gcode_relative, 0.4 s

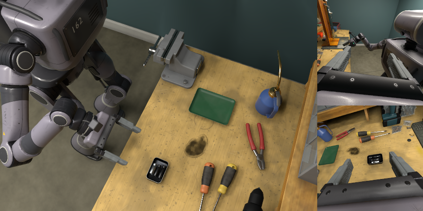R 482 -344 1058, 86 8 -51, 6 -100 -6, 94. L 375 151 1290, -29 -96 -7, -95 29 -6, 94. Camera 690 -606 1901, -19 44 -88, 92 40 0

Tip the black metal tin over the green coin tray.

T1 G91 G1 X32.9 Y3.5 Z-62.0 A-3.3 B7.2 C-2.5 S94.0
